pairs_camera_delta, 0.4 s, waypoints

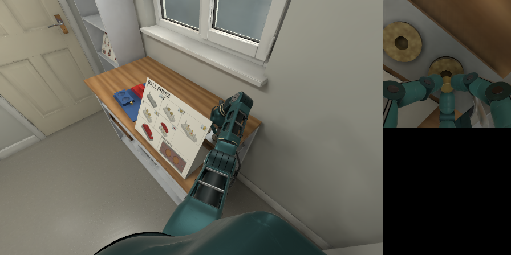R 131 27 798, 0 66 75, 80 45 -40, 11, tips 0 -15 152, 12 7 153, -12 7 153. Base. Head -45 49. Camera 688, 0 -66 -75

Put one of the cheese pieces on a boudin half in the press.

position x=-1 y=+9 z=+13 grip=-11 thumb thumb_x=+0 thumb_y=+3 thumb_z=-2 index index_x=-3 index_y=-4 index_z=-1 middle middle_x=+3 middle_y=-4 middle_z=-2 | base forward=+0 left=+0 turn_left=+0.0 | head pan=+0.1 tilt=+0.0
